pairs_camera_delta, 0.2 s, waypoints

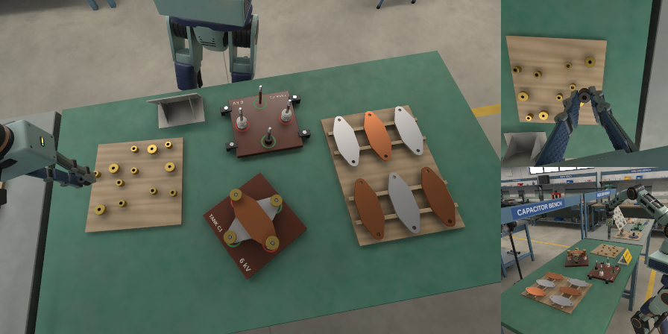R -388 26 515, 3 33 94, -92 37 -10, 20. Base. Camera 602, -3 -33 -94

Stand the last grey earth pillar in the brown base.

position x=+38 y=-32 z=-17 rotation rx=+0.6 ry=+0.0 rz=+0.0 grip=-20
